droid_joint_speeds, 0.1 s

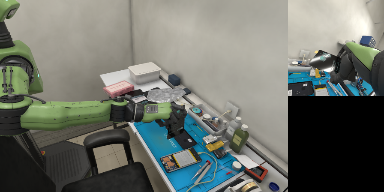R joints -16 98 94 -30 116, 583 -586 952, 66 -17 -73, 59 -48 65, 39, tips 16 10 114, 15 84 114, 6 44 63, -10 43 56. Torso joints 520. Camera 265 -974 1393, 36 75 -56, 90 -44 -1

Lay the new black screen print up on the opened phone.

[1.02, -1.11, 0.06, -0.64, -1.14, 0.74, 0.000, 0.000, 0.000, 0.000, 0.000, 0.000, 0.000, 0.000, 0.000, 0.000, 0.000, 0.000, 0.000]
